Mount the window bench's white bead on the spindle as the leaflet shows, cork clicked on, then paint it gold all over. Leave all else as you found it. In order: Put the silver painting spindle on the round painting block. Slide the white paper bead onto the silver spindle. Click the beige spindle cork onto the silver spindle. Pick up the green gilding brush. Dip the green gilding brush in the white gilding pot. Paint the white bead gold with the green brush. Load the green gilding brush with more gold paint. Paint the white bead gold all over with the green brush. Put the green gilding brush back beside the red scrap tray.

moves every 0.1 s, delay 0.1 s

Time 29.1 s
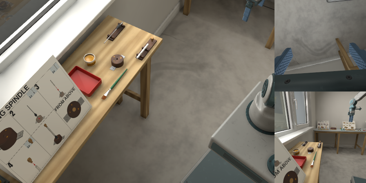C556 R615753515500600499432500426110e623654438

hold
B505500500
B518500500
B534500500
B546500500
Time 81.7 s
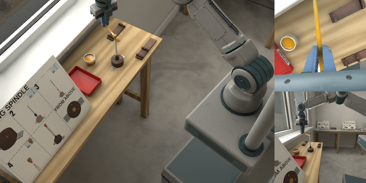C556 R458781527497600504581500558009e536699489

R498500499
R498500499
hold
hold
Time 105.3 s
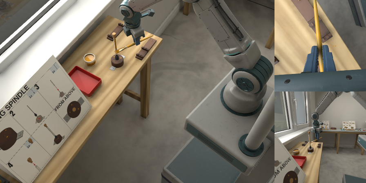C556 R494799516512599506547500412009e539681473

R500507500
R500506500
R500505500
R501504500
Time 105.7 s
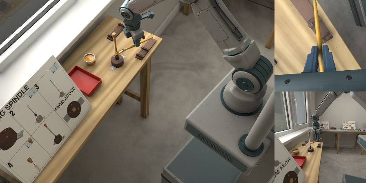C556 R494802516512599506547500412009e538683474

hold
R500500500
hold
R500500500
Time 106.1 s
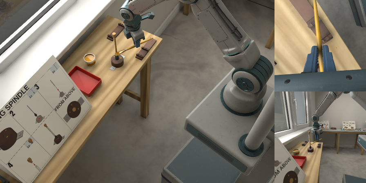C556 R494802516512599506547500412009e538683474

R500502500
R500505500
R500506500
R500505500
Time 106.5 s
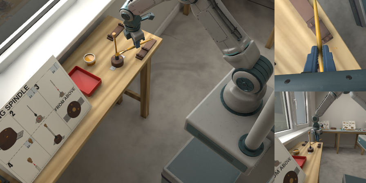C556 R494804515512599506547500412009e538684474

R501504500
R501503500
hold
R500500499
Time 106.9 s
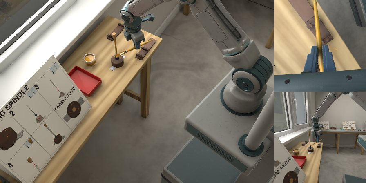C556 R494805515512599506547500411009e537684475

R500500498
R501500498
hold
R501499499
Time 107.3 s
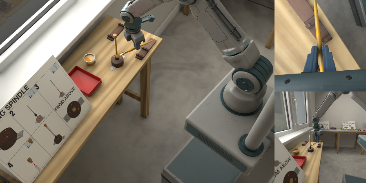C556 R495805515512599506547500411009e537684474

R501496498500497500500
R501492498500493500500
R500489501500490500500
R499487504500488500500
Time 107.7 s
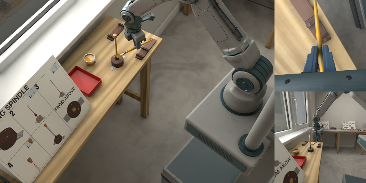C556 R495802514511599507554500416009e539682474

R498485508501487500500
R497484509500486500500
R496483510500484500500
R494482512500483500500
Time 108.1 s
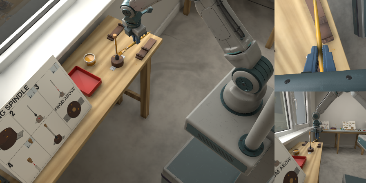C556 R494796518509599509571500430009e543680475

R492481512500483500500
R490482513500484500500
R489483512500484500500
R488484511501485500500
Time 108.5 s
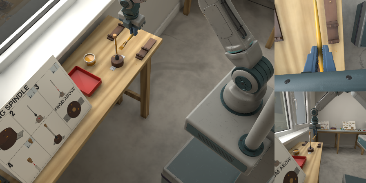C556 R489788523507599511586500449009e545679477

R488485510501486500500
R487486509500487500500
R487489508500490500500
R487491506500492500500
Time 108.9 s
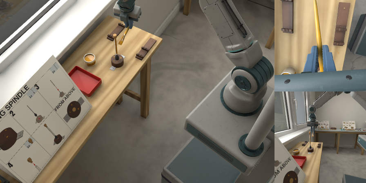C556 R484782527505599513594500466009e546680479

R491495503
R496498502500498500500
R498500501
R498500501
